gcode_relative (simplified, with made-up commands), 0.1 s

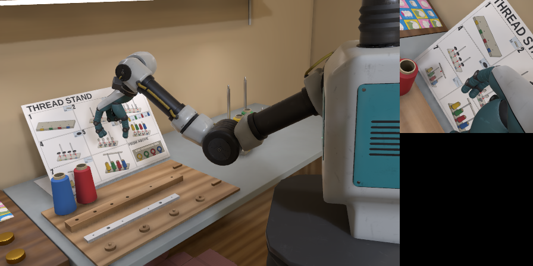R 653 -271 175, -1 0 -100, 100 -3 -1, 60, tips 15 10 125, 24 84 125, 6 85 126, -10 40 66, -21 39 59. Base. Camera 111 609 523, 28 -90 -34, -96 -28 -5

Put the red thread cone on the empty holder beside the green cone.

G91 G1 X9.1 Y23.3 Z-5.1 A0.0 B-0.1 C0.5 S59.8
